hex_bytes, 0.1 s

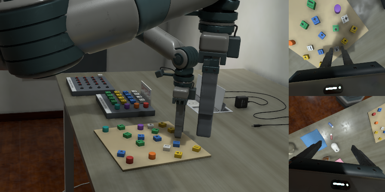R 134 252 670, 0 100 0, 21 0 98, 128. L 146 502 1182, 0 100 0, 22 0 97, 34. Base. Camera 534, 2 31 95, 100 -5 0

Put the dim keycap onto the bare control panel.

8008008008008008000008017FD80F800800800BBD800800800
